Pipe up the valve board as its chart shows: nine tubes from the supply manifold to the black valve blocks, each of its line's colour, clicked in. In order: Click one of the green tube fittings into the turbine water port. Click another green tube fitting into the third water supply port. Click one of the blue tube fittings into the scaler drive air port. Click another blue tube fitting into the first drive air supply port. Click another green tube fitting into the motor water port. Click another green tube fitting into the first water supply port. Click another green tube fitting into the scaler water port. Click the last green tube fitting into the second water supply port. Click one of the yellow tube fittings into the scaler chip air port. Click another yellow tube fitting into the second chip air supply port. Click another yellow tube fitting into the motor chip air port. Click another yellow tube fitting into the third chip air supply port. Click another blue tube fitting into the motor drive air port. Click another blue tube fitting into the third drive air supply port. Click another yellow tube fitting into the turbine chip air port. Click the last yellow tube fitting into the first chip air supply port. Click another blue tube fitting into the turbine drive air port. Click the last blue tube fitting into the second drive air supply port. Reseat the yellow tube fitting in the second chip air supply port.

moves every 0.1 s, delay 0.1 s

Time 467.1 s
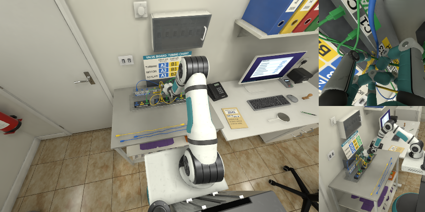C554 R516692449477555580404502471026t500484645i526491608m516521608r489516647l520507593e536569347

hold
hold
hold
R500498499
hold
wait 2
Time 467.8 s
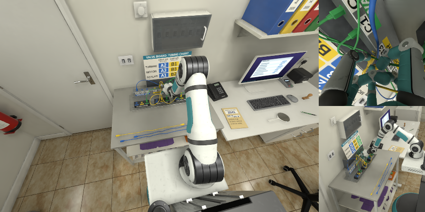C554 R515691449477555580404502471027t500483645i526491608m516521608r488516647l520507593e536569347

R501496496499498497500
R502492493498497494500
R502492494498495490500
R500494497498493487500
R500496498497492486500
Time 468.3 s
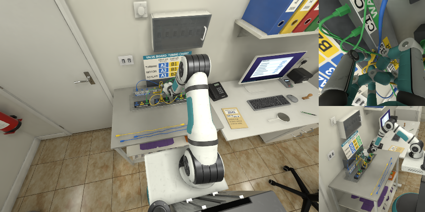C553 R516689448478559578406510466027t500483645i526491608m516521608r488517647l520507593e536566345

R500495499498492485500
R500494499498493485500
R500495499498493486500
R500494499498494489500
R499493500499496493500
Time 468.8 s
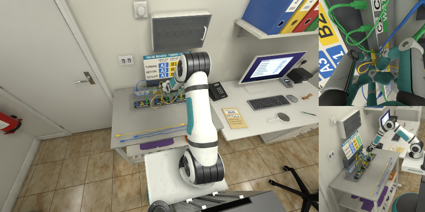C553 R516687447485568572420534451027t500483645i526492608m516521608r488517647l520507593e534562342

hold
R500498499
hold
hold
hold
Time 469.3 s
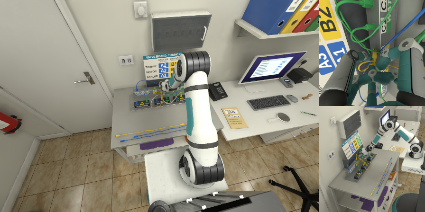C554 R515686447486568572422537449027t500483645i526492608m516521608r488517647l520507593e533562341

R501503503
R500506506
R500508507
R500507507
R500507507
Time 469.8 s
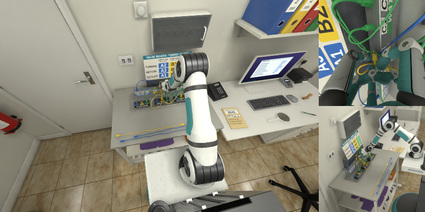C554 R515688450486568572422537449027t500483645i526492608m516521608r488517647l520507593e533565343

R500505507
R500503504
hold
R501499499
hold
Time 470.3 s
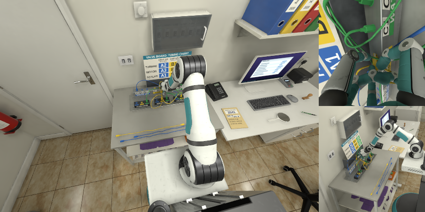C554 R514691453486568572422537450027t500483645i526492608m516521608r488516647l520507593e533568346

hold
Rt500513499r507491498
Rr508489495
Rr508489495
Rr510488492
